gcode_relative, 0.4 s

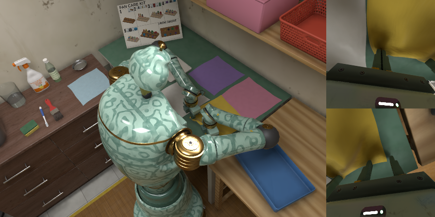R 323 -79 29, 0 -1 -100, -34 -94 1, 49. L 344 87 18, 0 -1 -100, -14 -99 1, 2. Base. Camera -164 -615 1237, 27 56 -79, 80 -59 -14

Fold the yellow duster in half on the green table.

T1 G91 G1 X1.1 Y5.4 Z-13.5 A-0.4 B-0.2 C-2.2 S48.9
T2 G91 G1 X0.0 Y0.0 Z0.0 A0.0 B0.0 C0.0 S1.1
